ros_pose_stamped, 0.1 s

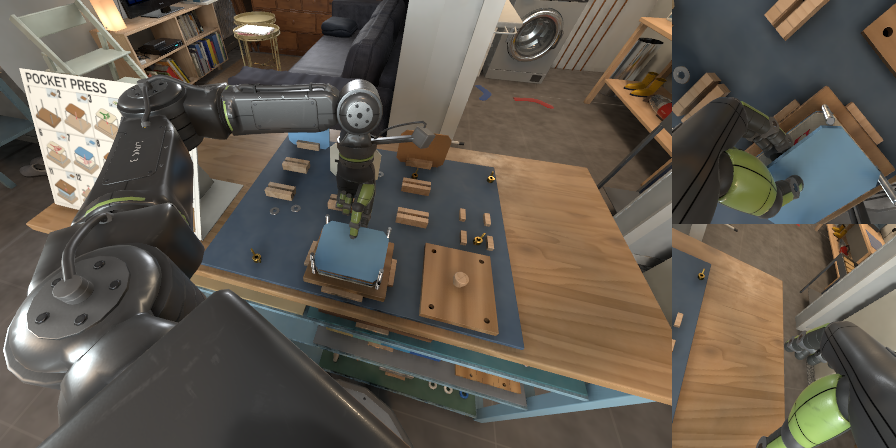R 457 -158 296, 0 0 -100, 100 0 0, 96, tips 15 -12 123, 21 106 124, 4 106 125, -13 107 122, -28 104 102. L 355 209 78, -67 -27 -69, -67 -20 72, 11, tips 15 -33 124, 23 -59 125, 7 -59 125, -10 -43 56, -22 -41 51. Base. Head 38 50. Camera 83 47 479, 50 39 -77, 61 -79 0
right_pose: {position: {x: 0.4572, y: -0.1582, z: 0.2959}, orientation: {x: -0.707, y: -0.707, z: 0.001, w: 0.000}}
right_gripper: {position: 0.0960}
right_thumb: {thumb_x: 0.0149, thumb_y: -0.0120, thumb_z: 0.1231}
right_index: {index_x: 0.0211, index_y: 0.1056, index_z: 0.1242}
right_middle: {middle_x: 0.0039, middle_y: 0.1063, middle_z: 0.1253}
right_ring: {ring_x: -0.0125, ring_y: 0.1067, ring_z: 0.1216}
right_little: {little_x: -0.0281, little_y: 0.1044, little_z: 0.1022}
left_pose: {position: {x: 0.3546, y: 0.2094, z: 0.0782}, orientation: {x: 0.745, y: -0.540, z: -0.207, w: 0.332}}
left_gripper: {position: 0.0115}
left_thumb: {thumb_x: 0.0155, thumb_y: -0.0325, thumb_z: 0.1238}
left_index: {index_x: 0.0233, index_y: -0.0594, index_z: 0.1251}
left_middle: {middle_x: 0.0070, middle_y: -0.0585, middle_z: 0.1253}
left_ring: {ring_x: -0.0100, ring_y: -0.0426, ring_z: 0.0564}
left_little: {little_x: -0.0219, little_y: -0.0414, little_z: 0.0515}
base: {forward: 0.0000, left: 0.0000, turn_left: 0.000}
head: {pan: 0.657, tilt: 0.878}

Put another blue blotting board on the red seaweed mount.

left_pose: {position: {x: 0.3629, y: 0.2127, z: 0.0685}, orientation: {x: 0.753, y: -0.547, z: -0.192, w: 0.312}}
left_gripper: {position: 0.0165}
left_thumb: {thumb_x: 0.0154, thumb_y: -0.0307, thumb_z: 0.1238}
left_index: {index_x: 0.0233, index_y: -0.0624, index_z: 0.1251}
left_middle: {middle_x: 0.0069, middle_y: -0.0627, middle_z: 0.1252}
left_ring: {ring_x: -0.0100, ring_y: -0.0406, ring_z: 0.0634}
left_little: {little_x: -0.0209, little_y: -0.0394, little_z: 0.0575}
base: {forward: 0.0001, left: -0.0001, turn_left: 0.000}
